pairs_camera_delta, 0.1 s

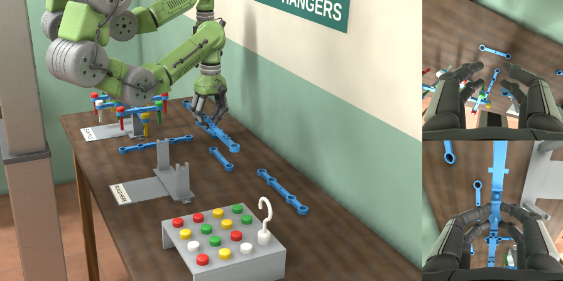R -4 -56 1606, -2 92 40, -89 17 -42, 8, tips 18 -7 144, 18 17 145, -18 14 145, -18 -10 145. L -19 -260 1838, 0 91 41, 68 30 -67, 32, tips 18 24 146, 18 -24 146, -18 -24 146, -18 24 146. Base. Camera 1584, 0 -91 -41

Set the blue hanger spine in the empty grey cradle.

R: position x=-6 y=-3 z=-2 rotation rx=-0.3 ry=-0.3 rz=+0.5 grip=-8 thumb thumb_x=+0 thumb_y=+39 thumb_z=-32 index index_x=+0 index_y=-55 index_z=-50 middle middle_x=+0 middle_y=-55 middle_z=-53 ring ring_x=+0 ring_y=+51 ring_z=-49 | L: position x=+1 y=+0 z=+1 grip=+1 thumb thumb_x=+0 thumb_y=+0 thumb_z=+0 index index_x=+0 index_y=+0 index_z=+0 middle middle_x=+0 middle_y=+0 middle_z=+0 ring ring_x=+0 ring_y=+0 ring_z=+0 | base forward=+0 left=+0 turn_left=+0.0
